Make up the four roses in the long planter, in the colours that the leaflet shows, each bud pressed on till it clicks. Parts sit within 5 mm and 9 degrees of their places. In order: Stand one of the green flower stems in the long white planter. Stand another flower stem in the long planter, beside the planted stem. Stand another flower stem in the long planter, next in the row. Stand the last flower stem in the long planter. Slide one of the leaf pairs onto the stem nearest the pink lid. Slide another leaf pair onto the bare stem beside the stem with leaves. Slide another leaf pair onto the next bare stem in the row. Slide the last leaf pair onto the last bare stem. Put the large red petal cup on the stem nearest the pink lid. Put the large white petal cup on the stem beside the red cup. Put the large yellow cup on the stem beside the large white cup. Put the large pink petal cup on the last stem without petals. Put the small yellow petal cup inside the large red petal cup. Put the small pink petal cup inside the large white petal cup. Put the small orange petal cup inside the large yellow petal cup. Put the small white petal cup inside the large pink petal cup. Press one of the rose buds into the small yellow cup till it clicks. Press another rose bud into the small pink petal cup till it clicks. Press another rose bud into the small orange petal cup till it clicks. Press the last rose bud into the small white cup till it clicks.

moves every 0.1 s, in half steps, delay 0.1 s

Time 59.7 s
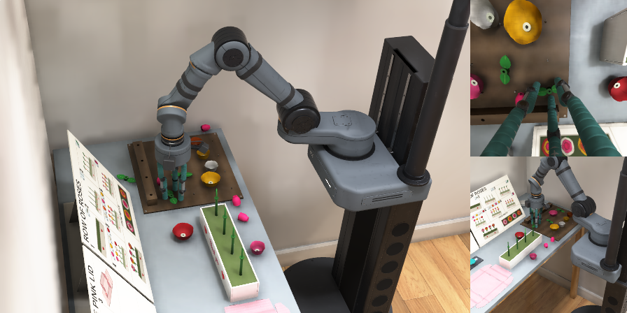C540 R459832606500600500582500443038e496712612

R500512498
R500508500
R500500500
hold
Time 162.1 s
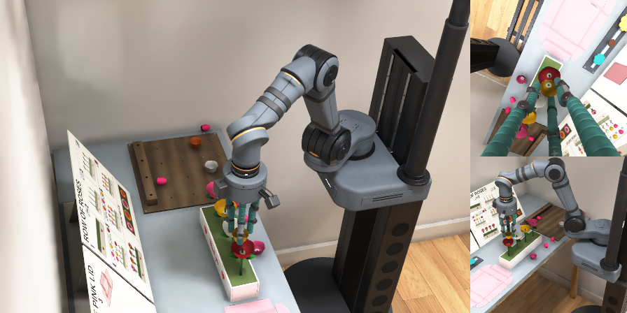C540 R507788526500600500497500400036e544698568

R506506493
R506506493
R506506493
R505508495
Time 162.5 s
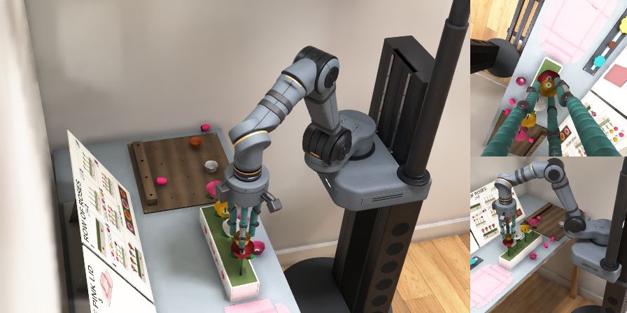C540 R509790524500600500497500400036e544698567

R503510497
R500510498
R500510500
R500510502
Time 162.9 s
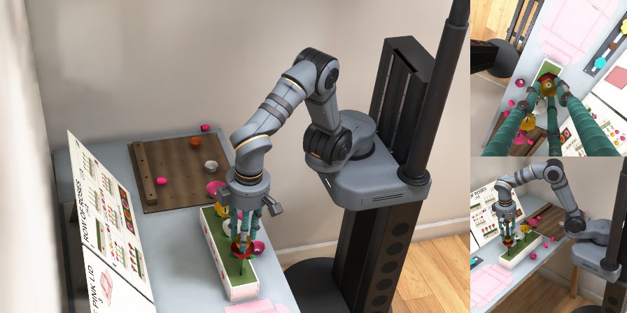C540 R509792524500600500497500400036e544698566

R500510502
R500510500
R500510500
R500510500
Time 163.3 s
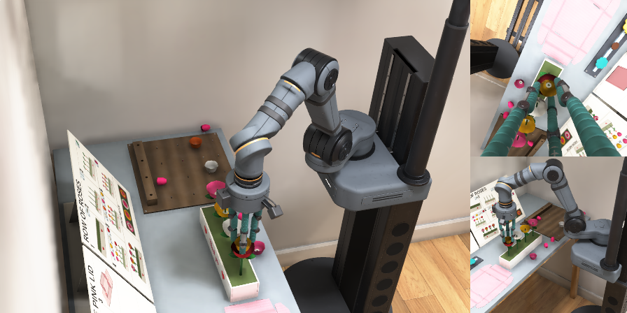C540 R509794524500600500497500400036e544699566

R500508500
hold
hold
hold
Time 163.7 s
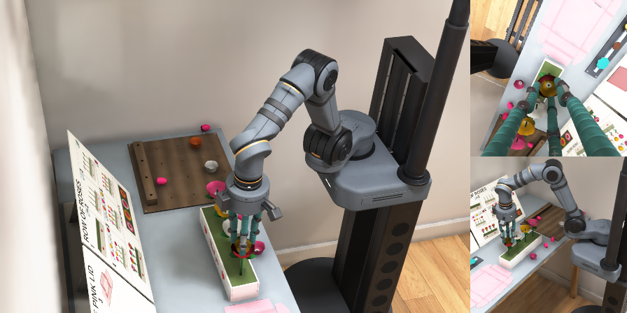C540 R509795524500600500497500400036e544699566

hold
R500500500500500500510
R500500500500500500509
hold
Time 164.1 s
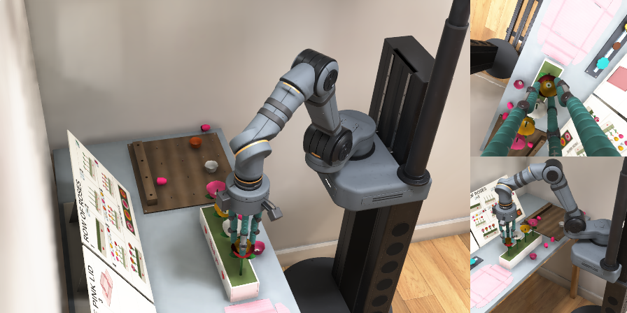C540 R509795524500600500497500400040e544699566

hold
hold
hold
hold
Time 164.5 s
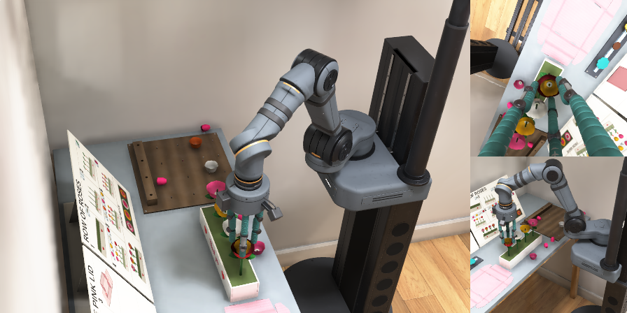C540 R509795524500600500497500400046e544699566

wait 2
R502480502500504500500
R506464510498510502474
R522472529489526506500
R538490551482546508500
